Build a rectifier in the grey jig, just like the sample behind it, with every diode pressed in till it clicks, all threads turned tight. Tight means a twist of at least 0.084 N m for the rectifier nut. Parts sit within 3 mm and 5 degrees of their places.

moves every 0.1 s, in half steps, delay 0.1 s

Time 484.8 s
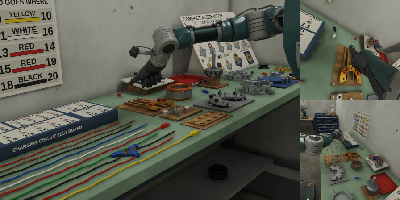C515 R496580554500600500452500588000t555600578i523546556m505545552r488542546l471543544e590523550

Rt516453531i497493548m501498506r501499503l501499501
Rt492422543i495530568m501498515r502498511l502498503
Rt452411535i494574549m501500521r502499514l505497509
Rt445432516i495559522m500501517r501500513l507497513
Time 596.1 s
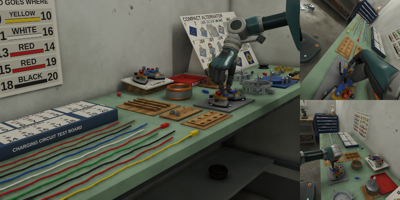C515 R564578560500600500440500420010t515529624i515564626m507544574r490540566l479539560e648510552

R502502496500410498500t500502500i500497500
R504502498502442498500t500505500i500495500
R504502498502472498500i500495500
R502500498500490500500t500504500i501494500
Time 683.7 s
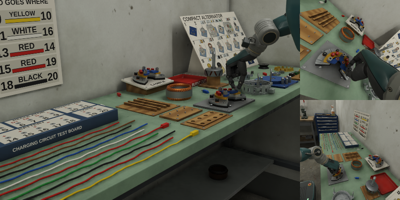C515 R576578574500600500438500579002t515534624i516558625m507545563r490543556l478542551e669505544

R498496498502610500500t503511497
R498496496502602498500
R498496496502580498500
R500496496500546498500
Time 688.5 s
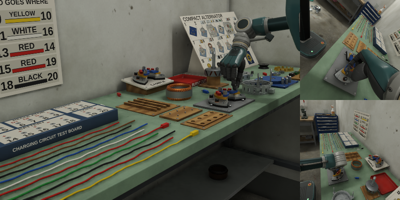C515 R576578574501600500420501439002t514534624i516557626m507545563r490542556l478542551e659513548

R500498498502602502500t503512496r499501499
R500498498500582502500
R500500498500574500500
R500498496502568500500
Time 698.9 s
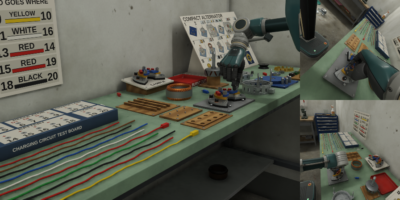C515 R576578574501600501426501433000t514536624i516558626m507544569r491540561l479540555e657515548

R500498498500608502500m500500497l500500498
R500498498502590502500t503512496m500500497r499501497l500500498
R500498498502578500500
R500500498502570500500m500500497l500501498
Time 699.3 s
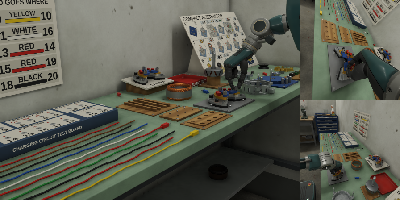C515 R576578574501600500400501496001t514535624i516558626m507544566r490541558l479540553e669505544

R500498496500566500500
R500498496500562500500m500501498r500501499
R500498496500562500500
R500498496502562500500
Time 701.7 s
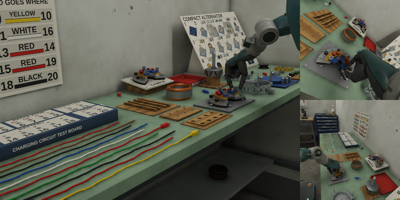C515 R576578574501600500420501559010t514529624i515565626m507543570r490541561l479540555e671503542

R502498498500440500500l500499504
R502498498500440500500m500500502l500500502
R500498498500438502500r500500501l500500501
R498500496498436502500
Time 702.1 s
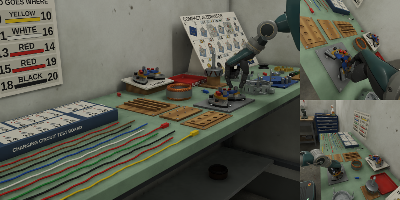C515 R576578574501600500402501519009t515529624i515565626m506543573r490540565l479539559e672501543

R498500494498434500500e477524511
R498498494500424500500
R498498496500404500500
R500500496500388500500
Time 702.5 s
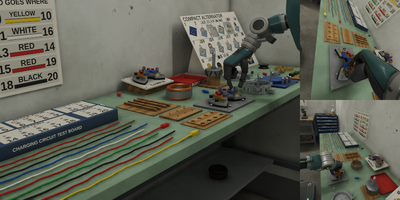C515 R576578574501600500409501458009t515529624i515565626m507543574r490540566l479539560e663510546

R500500498500380500500
R500502496500386500500e399538527
R500500496498400500500
R502500498500424498500t501505500i501494500
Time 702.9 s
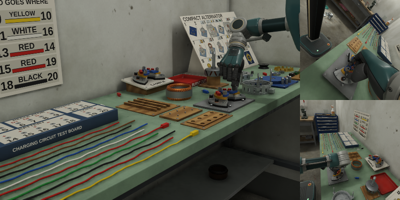C515 R575578574499600500460500408009t515529624i515565626m507543574r490540566l479539560e649518550

R504502498502458498500
R504500498502482498500t500505500i501494500
R502500498t500505500i501494500
Rt500502499i500496499
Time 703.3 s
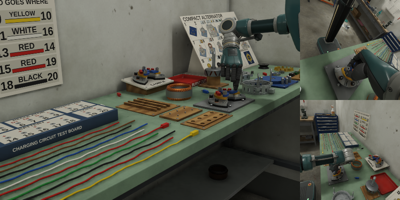C515 R576578574500600500488500401003t515534625i516560626m507543574r490540566l479539560e640520552

Rt501506498i501493497m500500499r500500499l500500499
Rt501510496i501489495m500500497r500500497l501500497
Rt501511496i502488495
R502498498500504500500i502488496m500500497r500500497
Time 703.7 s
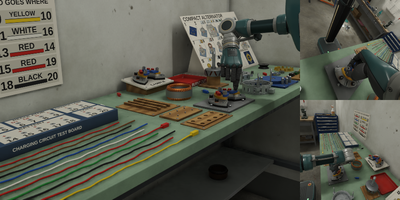C515 R576579574500600500488500401001t515535624i516558625m507543572r490540564l479539558e639520552

R502498498500524500500m500500497r500500497l501500498
R502498498502548500500m500500497l500500498e540488496
R502498498502580500500t502510497m500500497r500500497l500500498
R502498498502606500500m500500497r500500497l500500498
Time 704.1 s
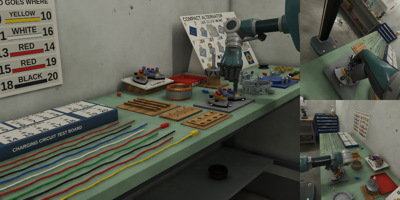C515 R576579574501600500456501410001t515535624i516558625m507543568r490540560l479539555e648518551

R502498498502620500500
R500498498500620502500m500500497r500501498l500501498
R500496496500604502500
R500496496502586502500
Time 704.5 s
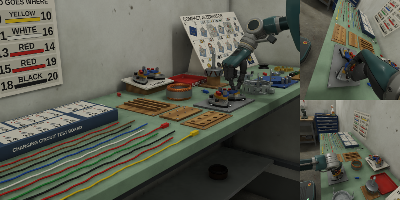C515 R576579574501600500404501472001t515535624i516558625m507544565r491541558l479540552e666508545

R500498496502576500500m500501498r499501499l500501499
R500498496500570500500
R500498496500564500500
R500498496500562502500r500501499l500501499
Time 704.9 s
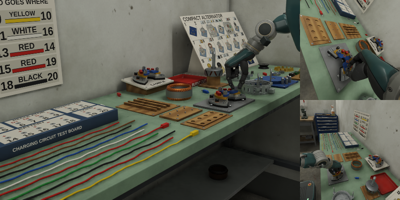C515 R576579574501600500402501518002t515535624i516558625m507545563r490542557l478541552e671502543

R500496496502560500500
R498498496502564500500
R498498496502570500500
R498496498500574500500
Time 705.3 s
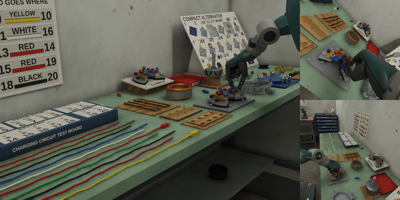C515 R576579574501600500424501564002t514535624i516558625m507545563r490542556l478542551e671502543

R498496498500580500500
R498496498502598500500
R498496498502608500500e437576515
R498496498502602500500
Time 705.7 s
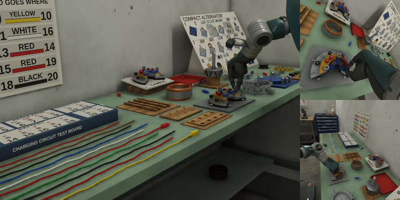C515 R576578574500600500471500596002t515534624i516558625m507545563r490542556l478542551e667510544

R500496498502580498500
R500498498500548498500
R500498498500520498500t502507498i501493498
R500498498500502498500t501502500i500498500
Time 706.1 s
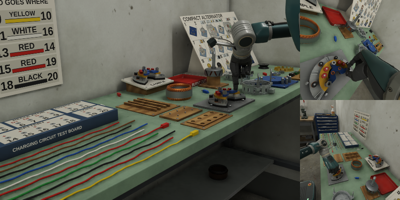C515 R576578574500600500520500598002t514534624i516558625m507545563r490542556l478542551e654523546

R500498498500490498500t500499500i500501500
R500496498500472500500t500499500i500501500
R500496496500448500500t501499499i500502499
R502498496498416500500t501498500i500503500
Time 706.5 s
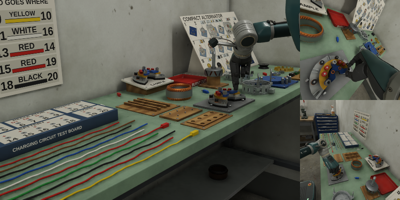C515 R576578574500600501499499600005t514532624i516559625m507545563r490542556l478542551e659519546

R502498496498396500500t500497500i499503500
R502496496500396500500
R502496496500404500500t500499500i500502500m500500502r500499502l500499501
R500498498498414500500i500502500m500500504r500499504l501498503
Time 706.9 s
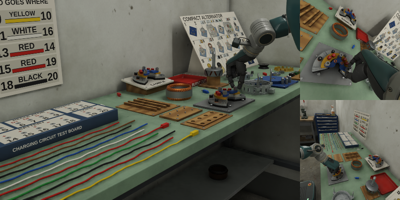C515 R576578574501600500439500579009t514530624i515562625m507545563r490542556l478542551e669507544

R500498498498428502500m500499504l501498506
R500498498498436502500m499499507r500499506l500499504
R502498500500440502500m499500504r500499505
R500498498500440502500m499501504r500499505l500500502
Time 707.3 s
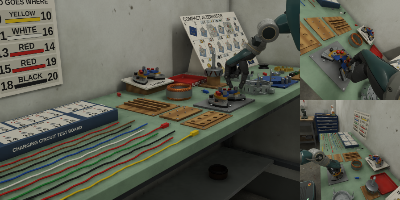C515 R576578574501600500406501533009t514530624i515564626m506543570r490540563l478540556e672501543

R500500496500438502500m500500502r500500502
R498498496500436500500m500500502r500500502
R498498496500434500500m500500502r500500501l500500502
R498498496498420500500t501500500m500500502
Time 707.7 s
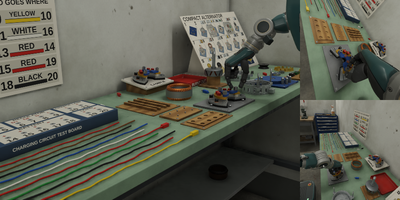C515 R576578574501600500401501488009t514530624i515564626m506544572r490540566l478540558e668505544

R500500496498400500500m500500502e437554523
R500500496500386502500l501499501
R500500496500380502500
R500500496500386500500
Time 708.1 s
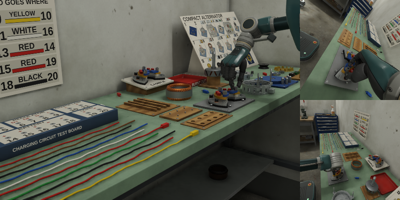C515 R576578574499600500439500421009t515530624i515564626m506544574r490540566l479539560e653516549

R500500496500402498500i500499500e409522521
R502500498500432498500t500504500i500495500
R502500498502464498500
R504502498502486498500t500504500i501494500
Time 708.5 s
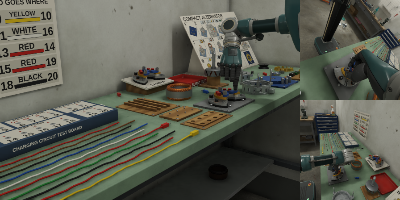C515 R576578574499600500486500401005t515532624i515561626m506544574r490540566l479539560e640519552

Rt500504500i501494500
Rt500504500i500499500
Rt500501500i500496499
Rt500504498i501492497m500500499r500500499l500500499
Rt501508497i502487496m500500497r500500497l500500497
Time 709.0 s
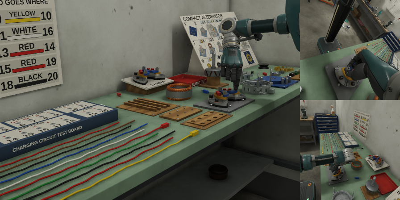C515 R576578574500600500487500401002t515534625i516560626m506544574r490540566l479539560e639520552

R500498498500506500500t501510496i502486495l501500497
R500498496500528500500m500500497r500500497
R500498496502554500500t501511497i502488496m500500497r500500497l501501497
R500498498502586500500m500500497r500500497
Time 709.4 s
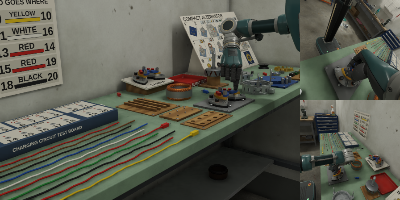C515 R576579574500600500479500402001t515534624i516557626m506544571r490540563l479539557e641519552

R500498498502610500500m500500497r500500497l500500498e593466479
R500498498502620500500m500500497r500500497l500500498
R500498498500618502500
R500498498500600502500m500500497r500501498l500501498
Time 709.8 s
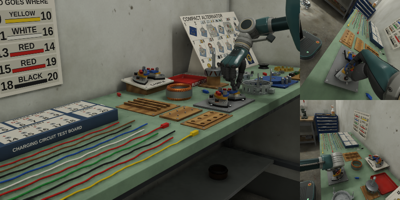C515 R576579574501600500413501450001t515534624i516558626m506544567r491540559l479540554e663510546

R500498496502582502500
R500498496502574500500m500500497r499501498
R502498496500568500500
R500498496500564500500m500501498r500501499l500501499
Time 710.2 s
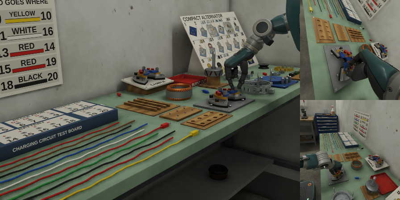C515 R576578574501600500400501509002t514534624i516558626m506544564r490541557l479540552e671502543

R500498496502562500500
R500498496502560500500
R500498496500564500500t503511497r499502499
R498498496500572500500
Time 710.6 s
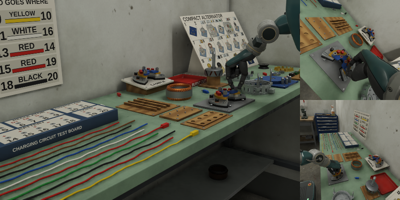C515 R576579574501600500411501546002t514534624i516557626m506545563r490541557l478541551e672501543

R498498498502576502500
R498498498502586500500
R498498498502604500500
R498496498502610500500
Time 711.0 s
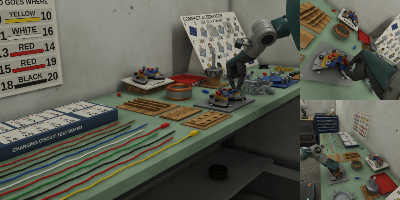C515 R576579574500600500449500586002t515534624i516557626m506545563r490543556l478541551e669507544

R498496498502598498500
R500496498500570498500
R500496498500538498500
R500498496t502506498i501495498
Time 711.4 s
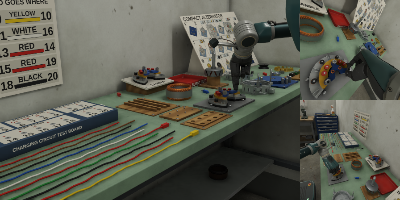C515 R576578574500600500517500599002t515534624i516557626m506545563r490543556l478541551e655524545

R500498496500500500500t501500500i500499500
R500498498500484500500t500499500i500501500
R500496498500466500500t500498500i500501500
R500496498500440500500t500498500i500502500
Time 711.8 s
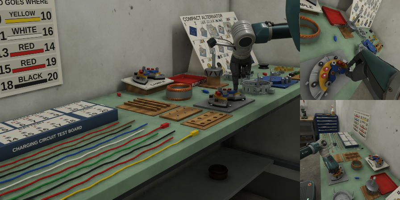C515 R576578574500600500515500599005t515532625i516558626m506545563r490543556l478541551e655524545

R502498496498408500500t500498500i499503500
R502498496498392500500t500496500i499505500m500498503r500499504l500499502
R502496496500398500500t500497500m500499503l500498505
R500498496500408500500t501499500m500499507r500498507l500499504
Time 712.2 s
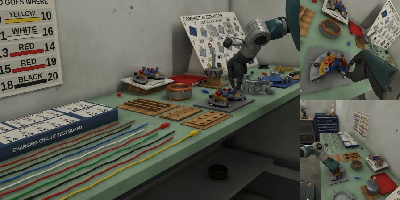C515 R576578574501600500457501590008t515530625i515561626m506545564r490543557l478541552e667510544

R500498496498418502500t501501500
R500498498498430502500r500501503l501500502
R500498500500438502500t500501500m500500502r500500502
R500498500500440502500m500500502r500500502
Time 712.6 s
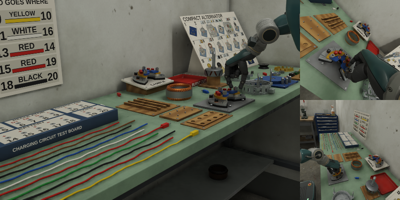C515 R576578574501600500413501550010t515529625i515564626m507544570r490541563l478540556e672501542

R500498498500438502500m500500502l500500502
R500500496500438500500m500500502
R500498496500436500500m500500502r500499501
R498498494498432500500
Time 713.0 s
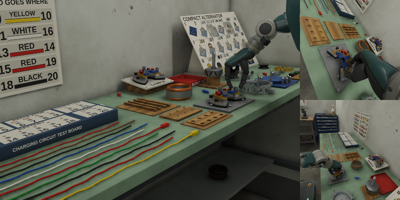C515 R576578574501600501400501502010t515529625i515564626m507543573r490541565l478540558e670504544

R498498496498414500500l501499501e457544516
R498498496500394502500
R498500496500382502500
R500502496500380500500
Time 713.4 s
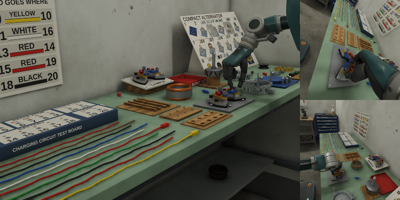C515 R576578574500600500420500439010t515529625i515564626m507543574r490540566l479539559e657515548

R502500498500392498500e401530525
R502500498500410498500t500503500i501496500
R502500498500442498500t500506500i501493500
R502502496502472498500i501493500
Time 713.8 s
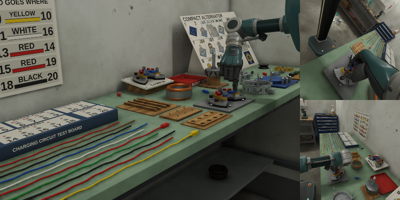C515 R576578574499600500475499403009t515530625i515563626m507543574r490540566l479539559e643519551

R504502498502490498500t500505500i500496500
Rt500505500i500499499
Rt500504499i501492498
Rt501507497i502487496m500500498r500501498l500501498
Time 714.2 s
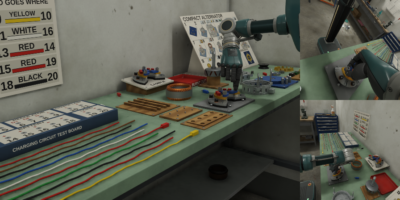C515 R576579574500600500488500401002t515535625i515561626m507543574r490540566l479539559e639520552

R500498496500504500500t501510496i503483495m500500497r500500497l501500497
R500498496500524500500t501511496m500500497r500500497l501500497
R500498496502550500500i502487495m500500497r500500497l501500497
R502500496502580500500t502513496m500500497r500500497
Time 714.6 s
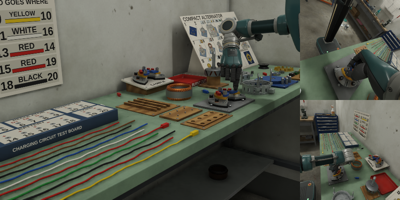C515 R576579574500600500476500403001t515534624i517557626m507544571r490540563l479539556e644520551

R502500496502606500500t502512496m500500497r500500497l500500498
R502498498502618500500i502488496m500500497r500500497l500500498e599454475
R500498498500620500500
R500498496500604502500m500500497r500501497l500501498
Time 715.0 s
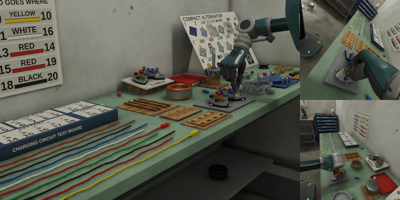C515 R576579574501600500416501446001t514535624i516558626m507544567r490540560l479539554e663511546

R500498496502584502500
R500498496502574500500
R500498496502570500500m500501498r500501499l500501499
R500498496500564502500
